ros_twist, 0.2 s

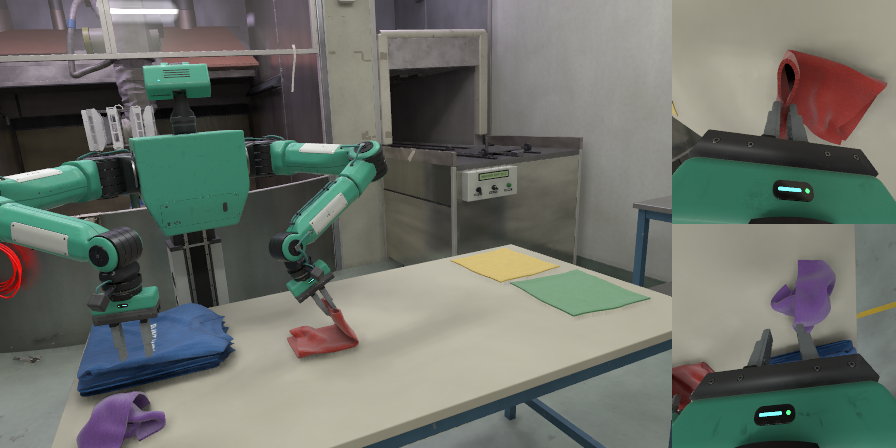R 651 -253 967, -1 0 -100, -28 -96 0, 36. L 549 214 892, 4 46 -89, -10 -88 -46, 11. Base. Camera 1546 -249 1383, -87 44 -23, 46 88 -7

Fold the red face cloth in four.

right_twist: {linear: {x: 0.000, y: 0.000, z: 0.000}, angular: {x: 0.00, y: 0.00, z: 0.00}}
right_gripper: {position: 0.036}
left_twist: {linear: {x: -0.011, y: -0.093, z: -0.023}, angular: {x: 0.40, y: -0.04, z: 0.00}}
left_gripper: {position: 0.008}
cmd_vel: {linear: {x: 0.000, y: 0.000}, angular: {z: 0.00}}
